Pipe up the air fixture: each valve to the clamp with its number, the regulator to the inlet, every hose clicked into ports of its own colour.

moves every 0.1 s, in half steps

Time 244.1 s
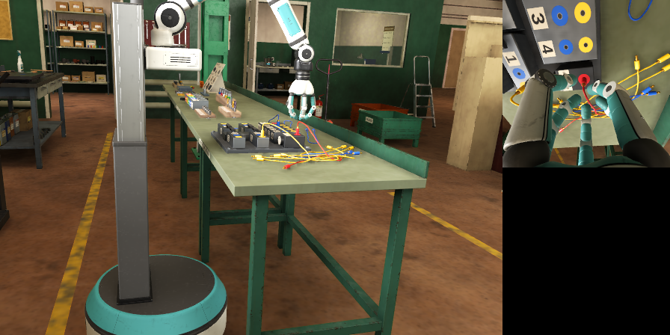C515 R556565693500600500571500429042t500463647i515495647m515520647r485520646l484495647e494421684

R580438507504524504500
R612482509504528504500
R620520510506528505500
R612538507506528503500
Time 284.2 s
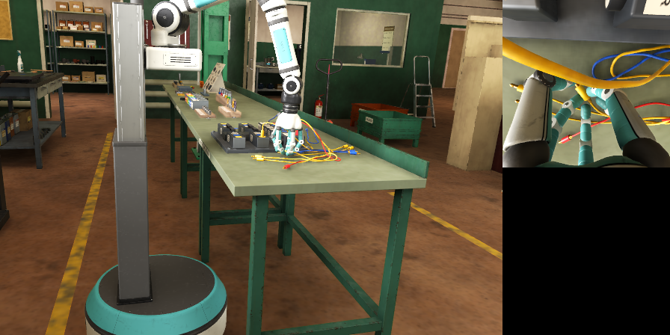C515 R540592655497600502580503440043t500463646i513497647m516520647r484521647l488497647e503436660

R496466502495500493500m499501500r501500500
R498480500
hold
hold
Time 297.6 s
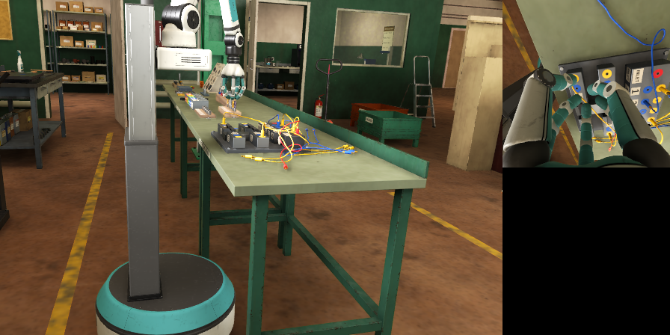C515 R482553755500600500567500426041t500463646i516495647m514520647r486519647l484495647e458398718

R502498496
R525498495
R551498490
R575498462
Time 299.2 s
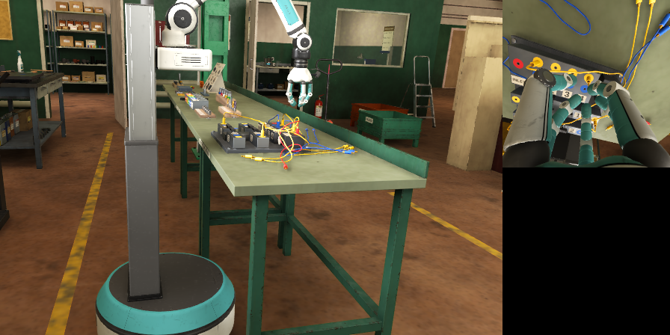C515 R558553712501600505458505409041t500463646i516495647m514520647r486519647l484495647e493411696

R597498442500566496500
R599498441500566498500
R603498439500566498500
R608500438500564496500
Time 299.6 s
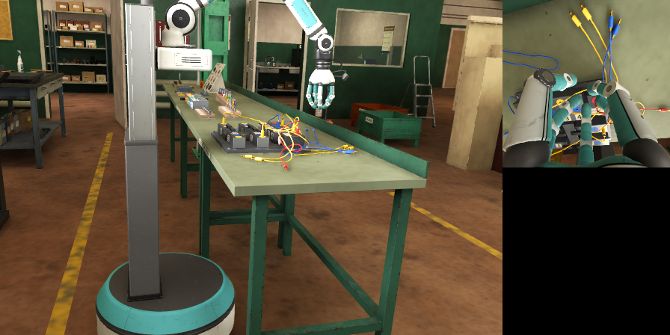C515 R581553699504600504419506441041t500463646i516495647m514520647r486519647l484495647e502420689

R608504438500558496500
R601526441500548496500
R590554448500536496500
R558586466500518498500
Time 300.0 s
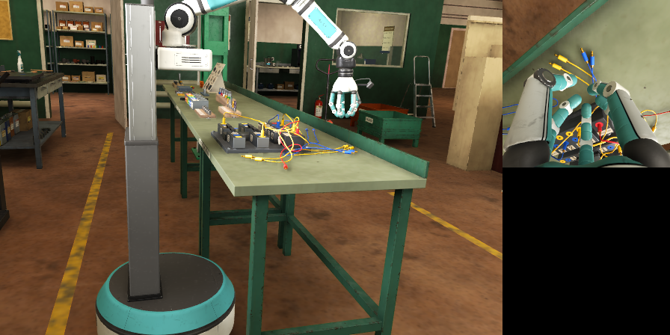C515 R602562687507600502405507470041t500463646i516495647m514519647r486519647l484495647e514437684

R528600483500506498500
R507584495
R498554500
R496524502
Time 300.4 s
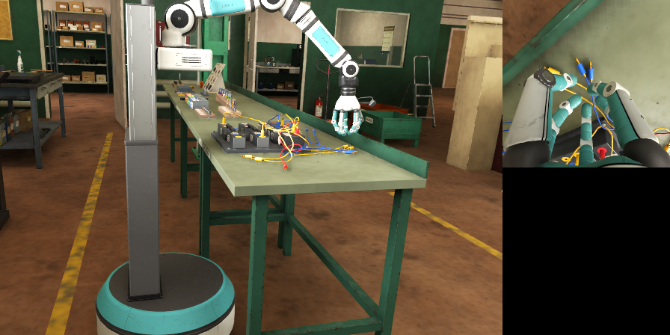C515 R605577686507600502404507471041t500463646i516495647m514519647r486519647l484495647e519451683

hold
R498500500
hold
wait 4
R498496500
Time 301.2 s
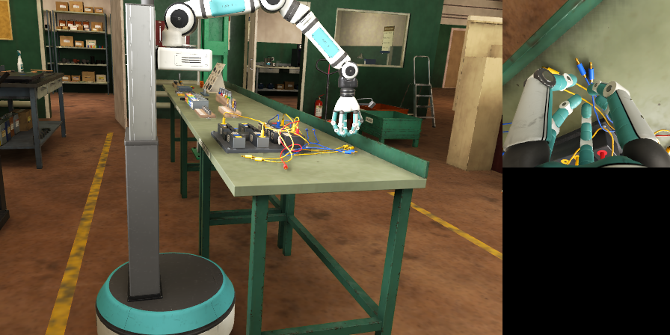C515 R604578686508600502405508471041t500463646i516495647m514519647r486519647l484495647e519452683

hold
hold
R496498500
hold
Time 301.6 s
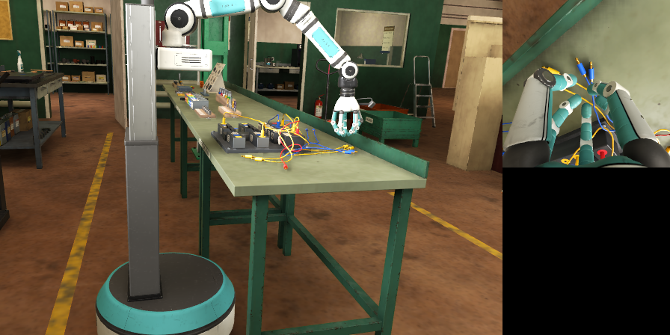C515 R604578686508600502405508471041t500463646i516495647m514519647r486519647l484495647e519452683

R498494500
R498480500
R498462500
R498440498
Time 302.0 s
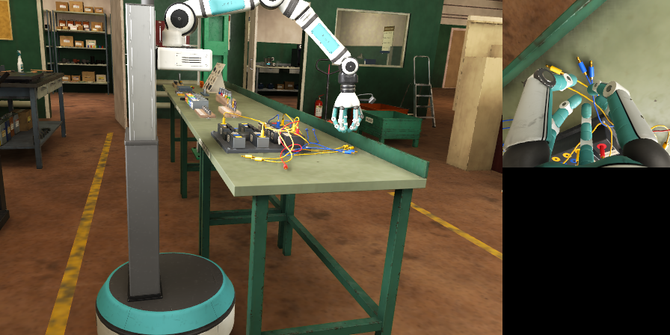C515 R604573687508600502405508471041t500463646i516495647m514520647r486519647l484495647e519449683

R498424498
R498418500
R498426500
R498444500
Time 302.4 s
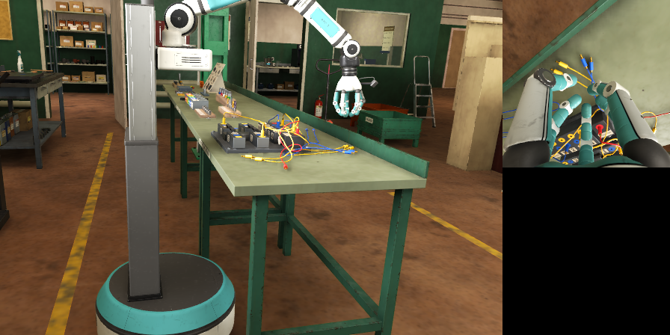C515 R604558687508600502405508471041t500463646i516495647m514519647r486519647l484495647e514438683

R498464498
R498482498
hold
R498498500
hold
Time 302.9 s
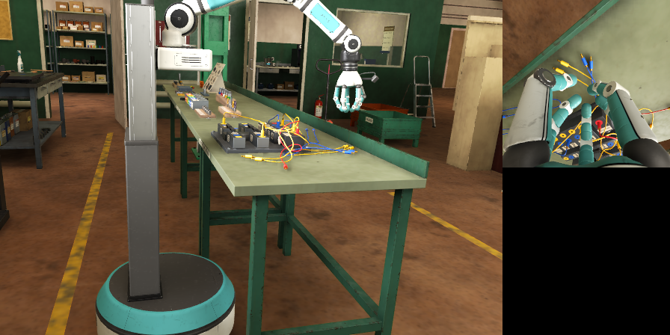C515 R604553686508600502405508471041t500463646i516495647m514519647r486519647l484495647e513436683

hold
B503507500
B508519500
B514533500
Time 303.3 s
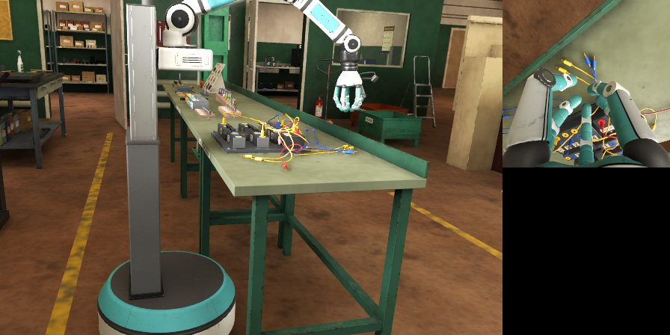C515 R605553691508600503405508471041t500463646i516495647m514520647r486519647l484495647e514436687

B518543500
B522551501
B523554501
B523554500
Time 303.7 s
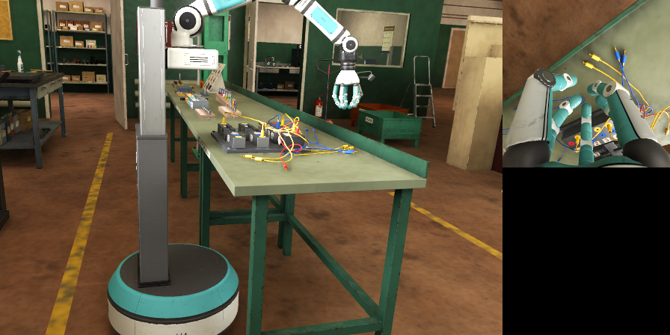C515 R609553717507600502405508471041t500463646i516495647m514519647r486519647l484495647e517436710

B521550500
B518543501
B514533501
B509520500
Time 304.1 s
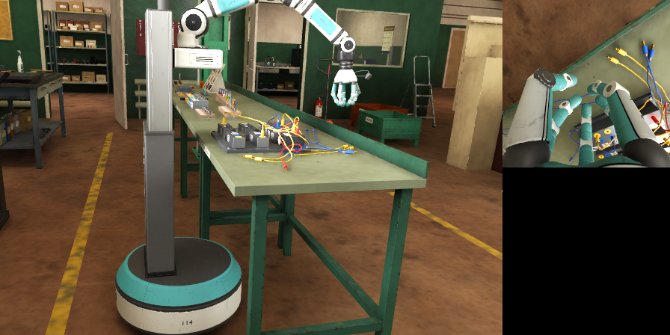C515 R611553736508600502405508471041t500463646i516495647m514519647r486519647l484495647e520436730

hold
hold
hold
hold
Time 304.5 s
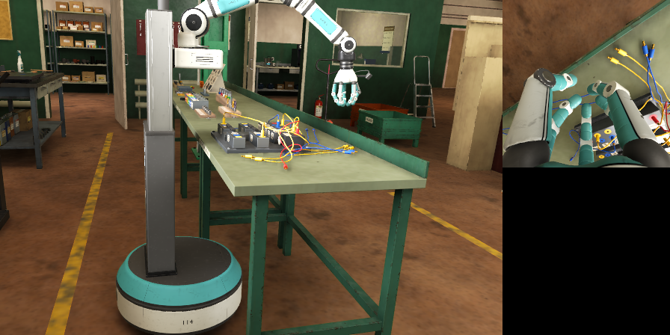C515 R611553735508600502405508471041t500463646i516495647m514519647r486519647l484495647e520435732

hold
hold
hold
hold
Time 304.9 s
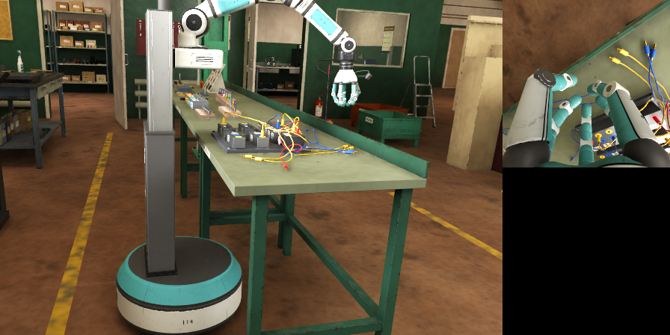C515 R611553736508600502405508471041t500463646i516495647m514519647r486519647l484495647e520436732

R496500496
R494506479
R492516461
R489528436500504500500
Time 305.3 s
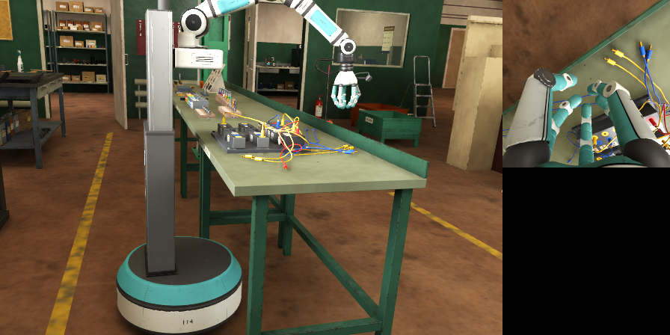C515 R610556730508600502405508471041t500463646i516495647m514519647r486519647l484495647e520436730

R487538416500508500500
R485542404500514500500
R483544401500516500500
R483544401500516500500
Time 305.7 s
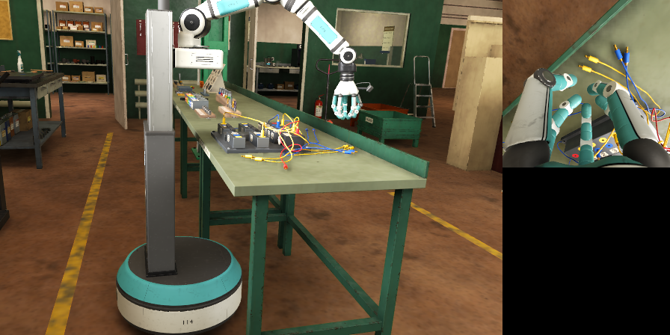C515 R607566709507600502402508481041t500463646i516495647m514519647r486519647l484495647e522441720

R483546401500516500500
R486544410500512498500
R487542422498508498500
R490534447498504500500
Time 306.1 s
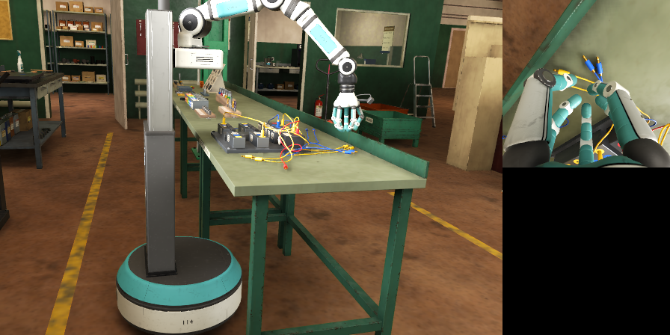C515 R605576691508600501401508489041t500463646i516495647m514519647r486519647l484495647e523448710

R493524471
R495512489
hold
hold
hold
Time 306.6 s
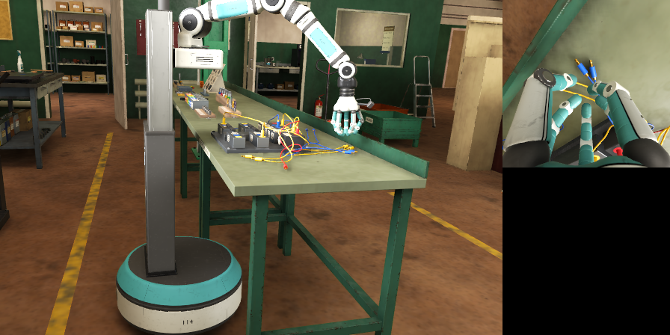C515 R604578688508600501401508489041t500463646i516495647m514519647r486519647l484495647e523451708

hold
hold
hold
R498498502
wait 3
Rm506509499
Rm512517504
Rm514519505
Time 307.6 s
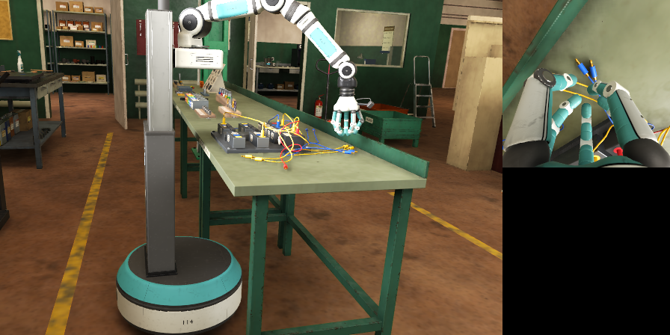C515 R604578689508600501401508489046t500463646i516495647m519526647r486519647l484495647e523451708

Rm514519504
Rm515520501
Rm515520499
Rm515520498
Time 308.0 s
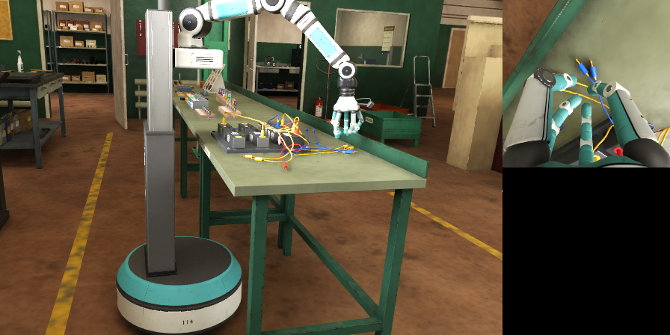C515 R604578689508600501401508489066t500463646i516495647m536550652r486519647l484495647e523451708

Rm514520495
Rm514520493
Rm514520491
Rm511515493
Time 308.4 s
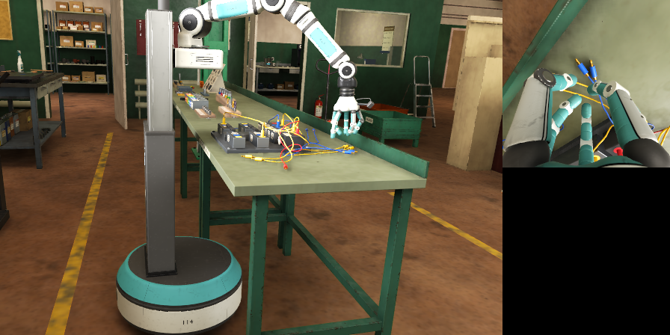C515 R604578689508600501401508489083t500463646i516495647m551570647r486519647l484495647e523451708

Rm507510495
R500500500
R504518498
R510542499m501501499
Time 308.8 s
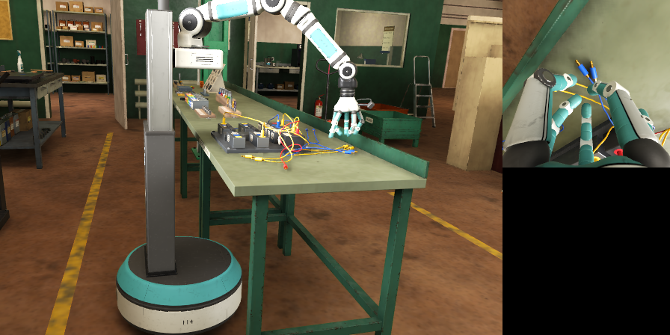C515 R605579688508600501401508489093t500463646i516495647m560582641r486519647l484495647e524453708

R514560498500502500500
R515564496
R508550497
R502530498
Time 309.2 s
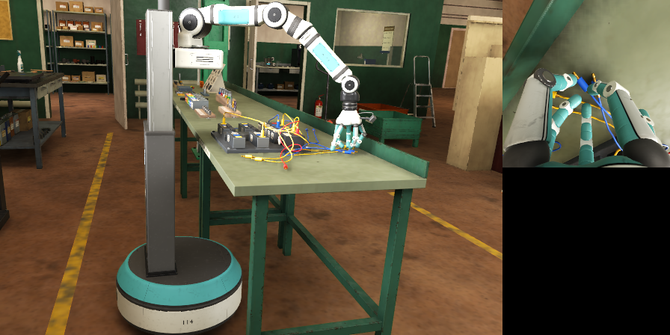C515 R608593688507600501401507490093t500463646i516495647m560583640r486519647l484495647e526467708

R498518500
R498516502
R498512502i505500502
Ri508501503
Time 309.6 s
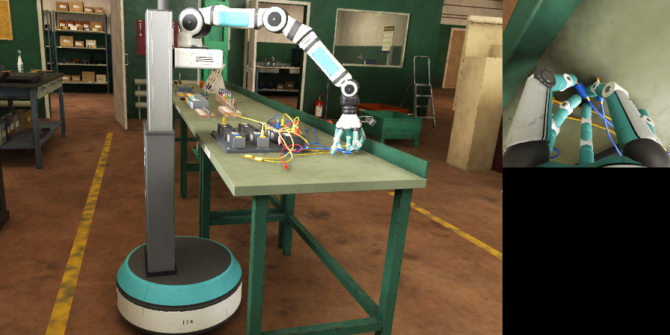C515 R608596688508600501401508490093t500463646i514495646m560583640r486519647l484495647e527470708

Rt500501501i506500502r499501500
Rt500502501i501500501r498502500
Ri499499500
R496500500i497500499r497503500
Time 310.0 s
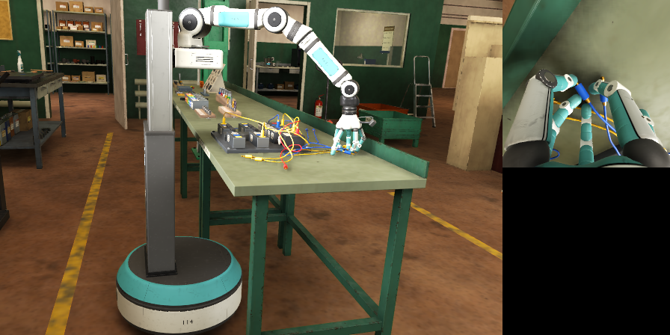C515 R609596688508600501401508490093t500464647i518495647m560583640r486520646l484495647e527470707

Ri498500499
Rt500500499
Rt500499499i497501500r500501501l503501500
Rt500498498i496501499r502498500l504501499
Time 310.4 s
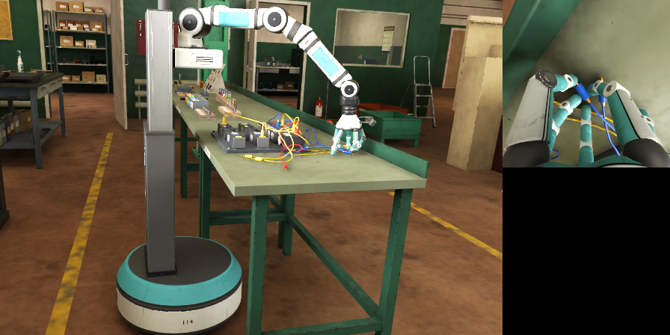C515 R609596688508600501401508490094t500464647i516495647m560583640r484521646l485495647e526470707

Rr503498501l505501499
Ri495501498r503498500l506502498
Rt500500501r504498500
Rt500501501i496501499r502500500l505501497
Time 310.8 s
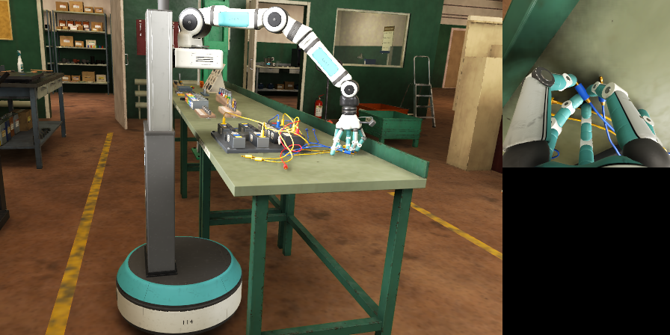C515 R608597688507600501401508490093t500462645i513496646m560583640r487518646l488497647e526470707

Rr501501501
Rt500501501r498503502l505500498
Rt500502502i495500498r495505502l504500499
Rr495504502
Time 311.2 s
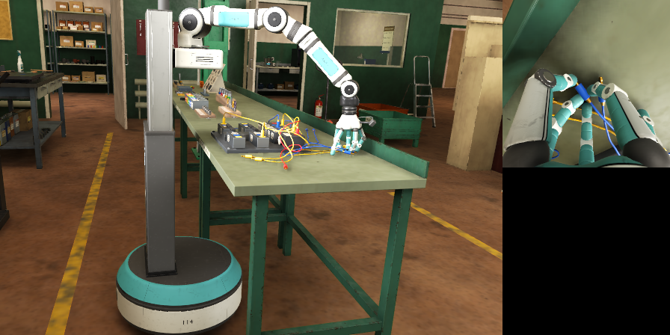C515 R608596688508600501401508490092t500463647i514497647m560583640r488518646l488497647e526470707

hold
Rt500499499r499500500
Rt500497498
Rt500497496r500500499
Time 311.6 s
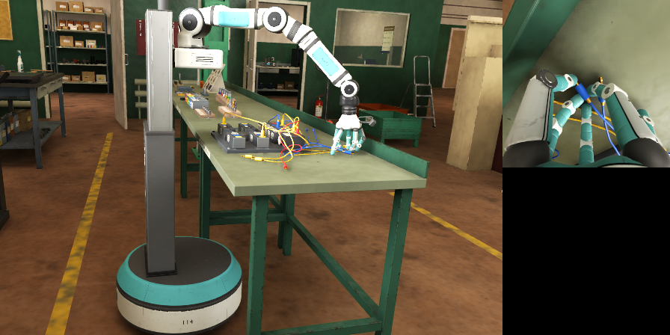C515 R608596688508600501401508490093t500463647i513496647m560583640r486520647l488497647e526470707

R498486500500500504500r499500499
R498468500499500508500t500500499
R500458502499500510500t500501501r499500500
R500462502499500510500t500502502r500500501
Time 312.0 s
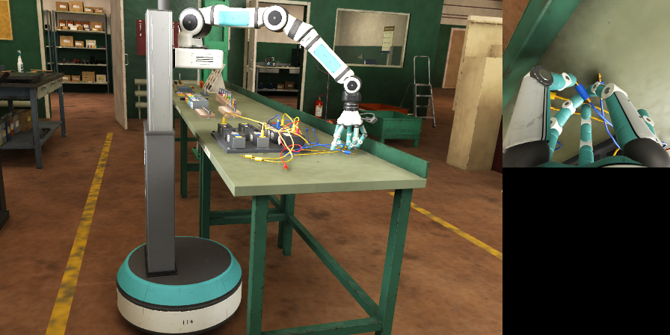C515 R608592688503600500401503490094t500462645i513496647m560583640r485519646l488497647e527468708

R498476500
R498490500
hold
hold
Rm493491506
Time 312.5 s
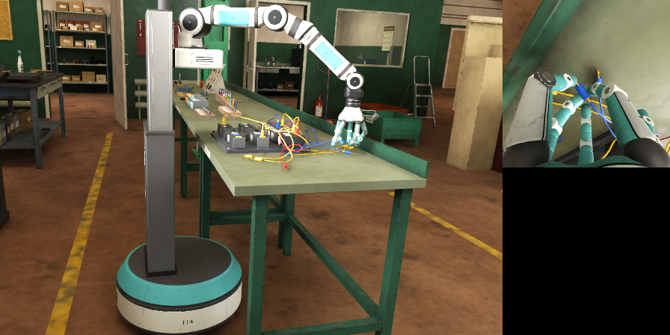C515 R608589688500600500400500490094t500463646i513496647m560583640r485519647l488497647e527468708

Rm491488507
Rm488484508
Rm488483507
Rm488483505
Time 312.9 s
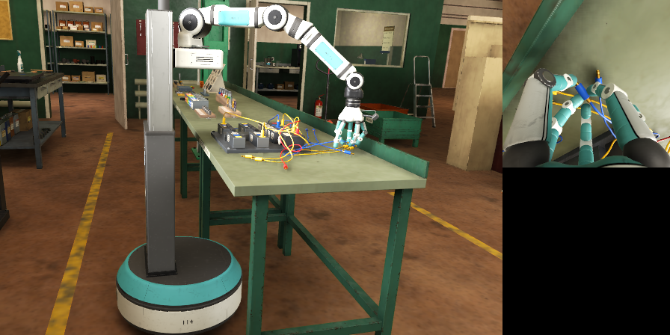C515 R608589688500600500400500490081t500463646i513496647m549568648r485519647l488497647e527468708

Rm488483504
Rm488483502
Rm488483501
Rm488483500
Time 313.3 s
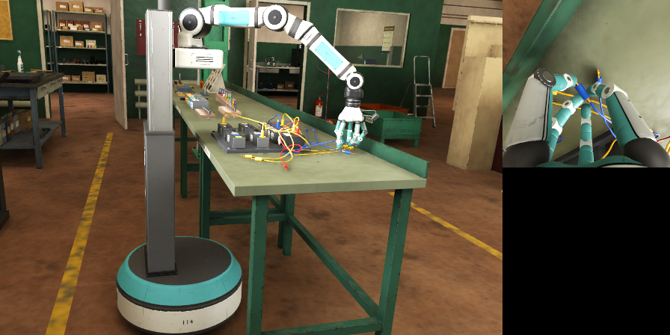C515 R608589688500600500400500490065t500463646i513496647m535548652r485519647l488497647e527468708

hold
hold
Rm499499497
Rm488484495
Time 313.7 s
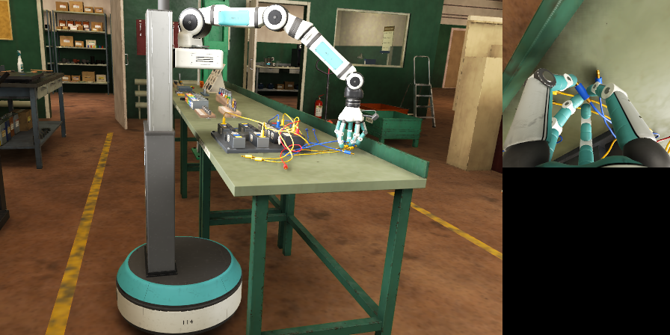C515 R608589688500600500400500490055t500463646i513496647m527536651r485519647l488497647e527468708

hold
Rm491487497
Rm495493498
hold
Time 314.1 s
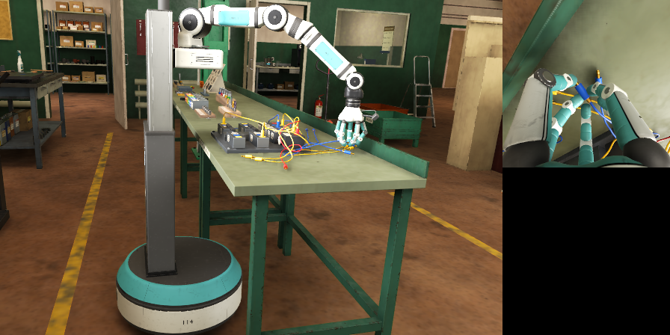C515 R608589688500600500400500490043t500463646i513496647m516522647r485519647l488497647e527468708

hold
hold
hold
Rt500512503m495493500r505493500
Rt500511504
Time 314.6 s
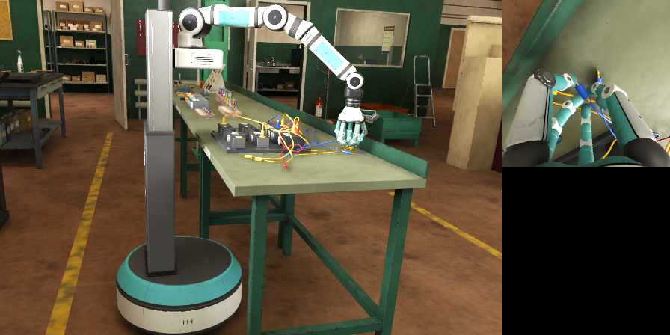C515 R608589688500600500400500490042t500463646i513496647m515520647r485519647l488497647e527468708

Rt500511503m495493500r506493500
Rt500512502m495493500r506493500
Rt500513500m495493499r505493499l504499498
Rt500513499m495493499r504494499
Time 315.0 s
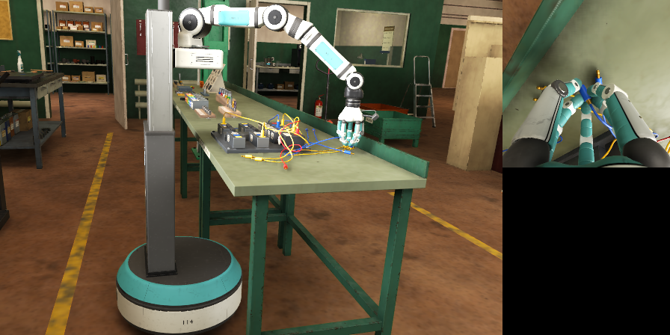C515 R608589688500600500400500490018t500477652i513497647m509512647r492511648l488497647e527468708

Rt500521494m495493499
Rt500513493r504495499
Rt500512491m494492497r506493497
Rt500505494m492489494r507490495
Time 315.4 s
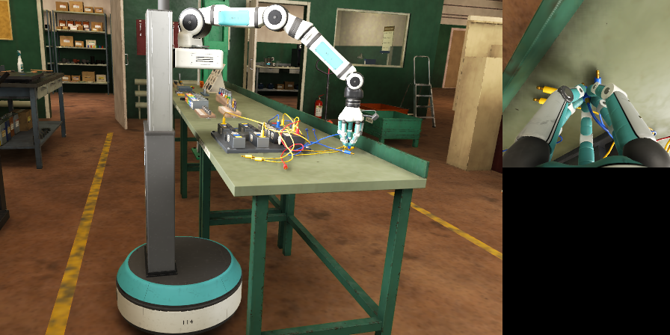C515 R608589688500600500400500490009t500486649i513496647m507510649r493510649l488497647e527468708

Rt500508491m490487491r509487492
Rt500513489m490487490r510485490
Rt500518487i497502498r509487490l504502498
R498492502t500523487
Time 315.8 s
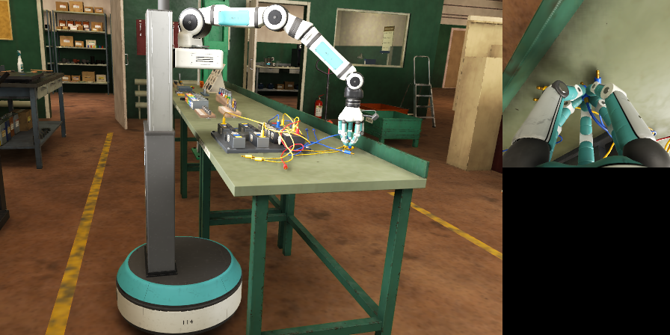C515 R608589688500600500400500490007t500485646i512495647m506507648r494507648l488495647e527468708

R498472502t500523491m490490491r509489491
R496444502t500519495r509489491
R490412501500496500500t500518495m489488490r510487490l505500498
R478390499500488500500t500521491m489485489r510485489
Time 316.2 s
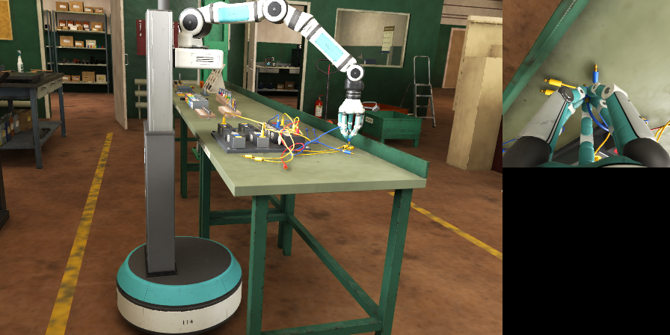C515 R608578688501600500401501489008t500489649i513496647m506510649r494510649l488497647e525458709

R450390498500470500500t500521488m488483488r510483488
R422408499500452502500
R400438499500442502500
R390464497500436502500
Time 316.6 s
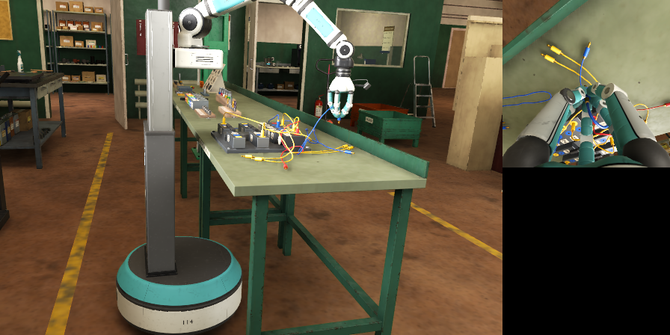C515 R593559687501600500409501458007t500489650i513496647m506510649r494510648l488496647e515432709

R390482497500434502500
R396490498500434502500
R398494498502434502500
R398494498502434502500
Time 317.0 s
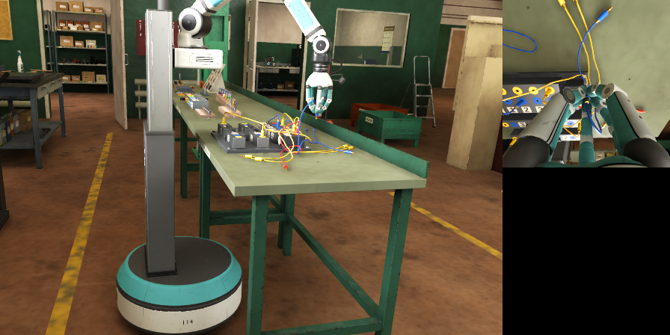C515 R570556687500600500440500420007t500489650i513496647m506510649r494510648l488496647e504417709

R396494498500434500500
R394492498500434500500
R388492497500434502500
R382494496500436502500
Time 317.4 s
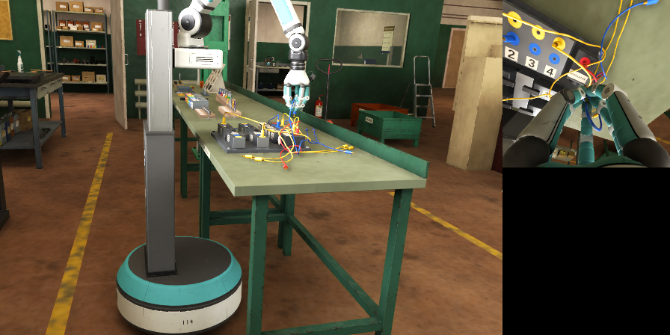C515 R546555686500600500486500401007t500489650i513496647m506510649r494510648l488496647e493407708

R377498498500442502500
R377508498500452500500
R398536498500472500500
R426560498
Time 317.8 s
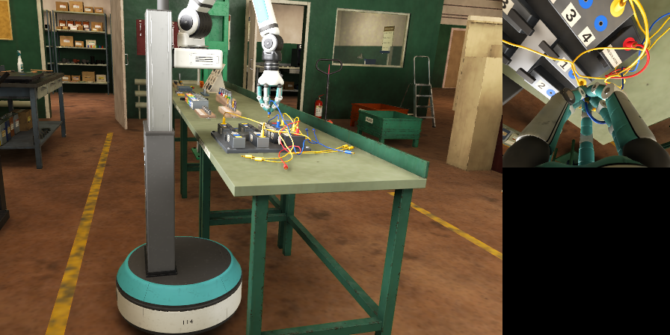C515 R521558686501600500520500402007t500489650i513496647m506510649r494510648l488496647e485402706

R460560499
R486544498
R496522500
hold
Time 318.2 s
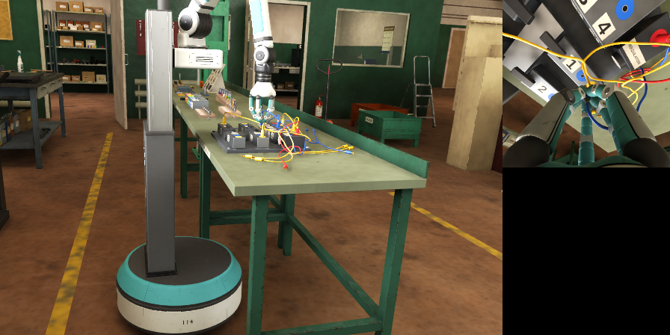C515 R516568686500600500521500402007t500489650i513496647m506510649r494510648l488496647e490408701

hold
hold
R500500500
hold
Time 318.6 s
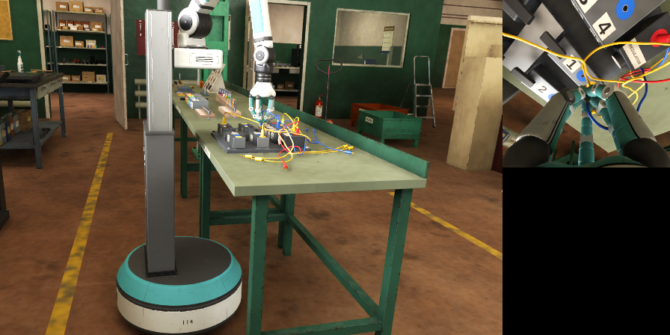C515 R516568686500600500520500402007t500489650i513496647m506510649r494510648l488496647e490408701

hold
hold
hold
hold
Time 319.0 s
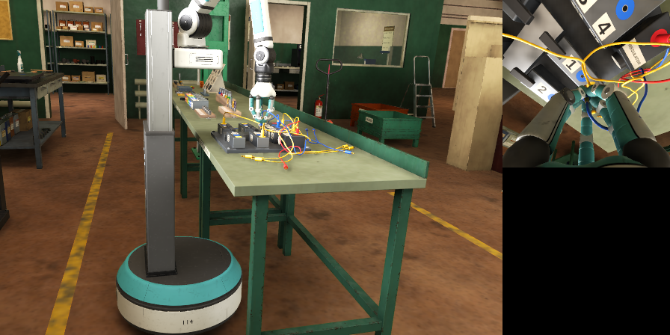C515 R516568686500600500520500402007t500489650i513496647m506510649r494510648l488496647e490408701

hold
hold
R497496510
R494494517
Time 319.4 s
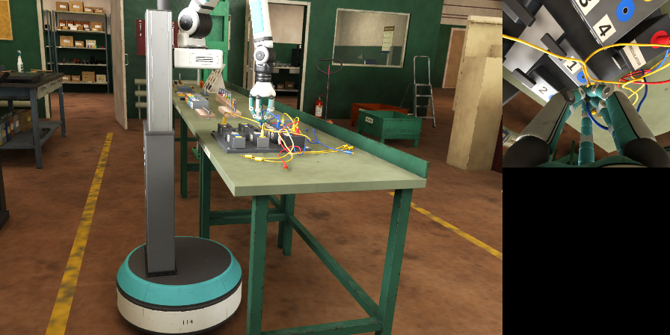C515 R516568687500600500520500402007t500489650i513496647m506510649r494510648l488496647e490408701

R494496513
hold
hold
R498498500
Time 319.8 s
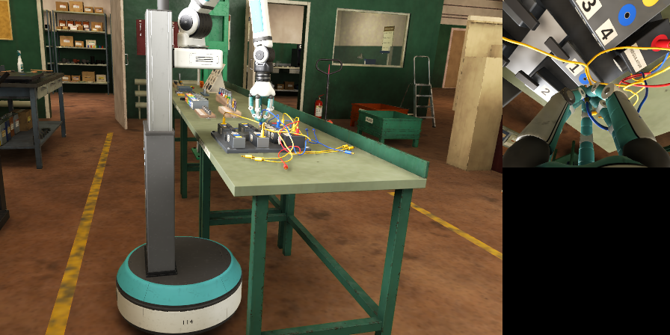C515 R516567688500600500520500402007t500489650i513496647m506510649r494510648l488496647e490407702

hold
hold
hold
R501514508
R503528512
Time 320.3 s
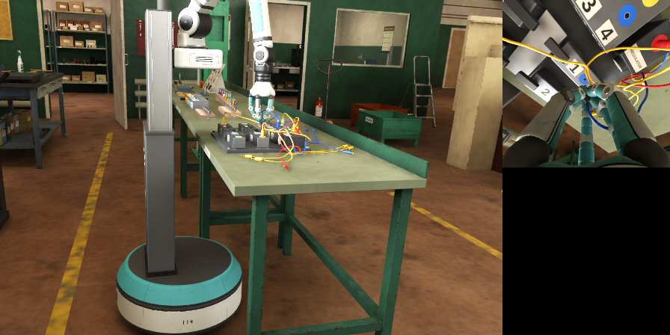C515 R516569689500600500520500402007t500489650i513496647m506510649r494510648l488496647e491408702

R501528508
R498520500
R494514495
R495510493
